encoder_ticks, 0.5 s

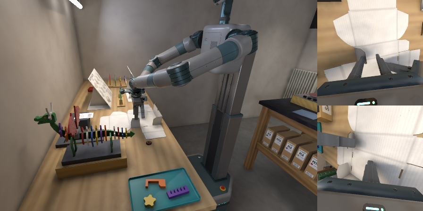R joints 54 38 -88 90 -94 42 -139, 562 -94 896, 2 57 -82, 1 -82 -57, 0. L joints 72 14 -100 76 81 -61 63, 629 -27 948, 0 -21 -98, -2 -98 21, 46. Torso joints 938. Base. Camera 786 983 1478, -28 -87 -40, -96 29 4
2659,2486,1043,3069,984,2531,468,0,2864,2202,907,2914,2972,1355,2767,46,938,0,0,2048

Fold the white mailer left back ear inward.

2680,2514,1045,3104,991,2558,482,0,2821,2225,945,2908,2987,1419,2711,45,938,0,0,2049
